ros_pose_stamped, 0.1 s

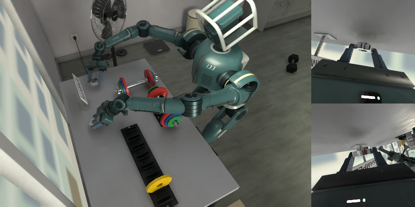R 653 -282 906, 46 72 -52, -80 59 10, 54. L 724 -5 898, 66 -31 -69, 38 92 -5, 54. Base. Camera 723 669 1732, -29 -59 -75, -90 44 1
right_pose: {position: {x: 0.6526, y: -0.2824, z: 0.9059}, orientation: {x: -0.370, y: 0.788, z: 0.261, w: 0.417}}
right_gripper: {position: 0.0540}
left_pose: {position: {x: 0.7241, y: -0.0054, z: 0.8979}, orientation: {x: 0.169, y: 0.903, z: -0.098, w: 0.381}}
left_gripper: {position: 0.0540}
base: {forward: 0.0000, left: 0.0000, turn_left: 0.000}

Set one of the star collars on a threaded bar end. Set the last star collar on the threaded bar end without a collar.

right_pose: {position: {x: 0.6381, y: -0.2755, z: 0.9262}, orientation: {x: -0.271, y: 0.850, z: 0.258, w: 0.370}}
right_gripper: {position: 0.0358}
left_pose: {position: {x: 0.7098, y: 0.0094, z: 0.9067}, orientation: {x: 0.076, y: 0.941, z: -0.096, w: 0.315}}
left_gripper: {position: 0.0358}
base: {forward: 0.0000, left: 0.0002, turn_left: 0.000}
